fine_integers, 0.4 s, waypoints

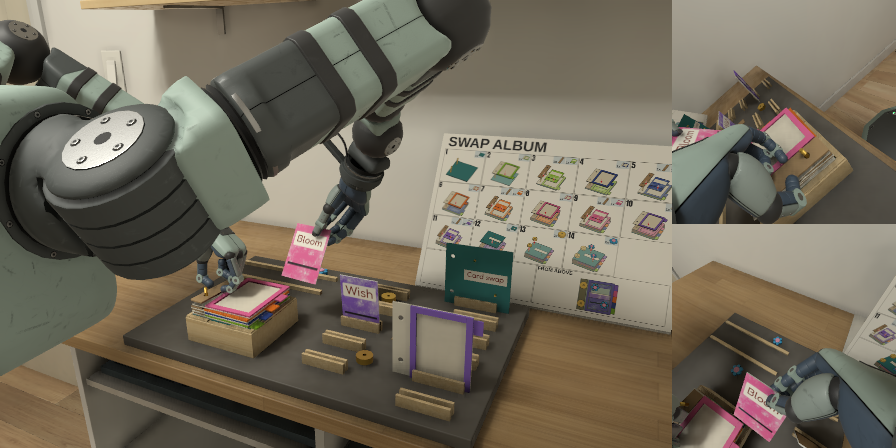R 529 -98 162, -40 54 -74, 90 5 -44, 0, tips 13 33 104, 18 43 106, 3 43 105, -11 41 103. L 416 28 80, -21 5 -98, 1 100 5, 9, tips 14 -23 91, 15 -53 92, 5 -38 54, -8 -36 48. Base. Camera -209 -526 470, 83 45 -33, 47 -88 -3
52878,-9774,16226,-17754,-16318,-998,0,1273,3330,10415,1780,4310,10570,322,4265,10497,-1102,4116,10266,41631,2821,8049,-62,-29281,-749,947,1377,-2344,9098,1534,-5335,9196,530,-3768,5424,-848,-3584,4832,0,0,0

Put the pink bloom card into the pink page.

52893,-9778,16225,-17759,-16318,-993,0,1398,4615,9950,1678,3451,10249,343,4042,10392,-1062,3944,10190,41655,2830,8048,-56,-29286,-742,844,1310,-2342,9099,1584,-5342,9191,531,-3777,5425,-846,-3587,4824,-2,2,2
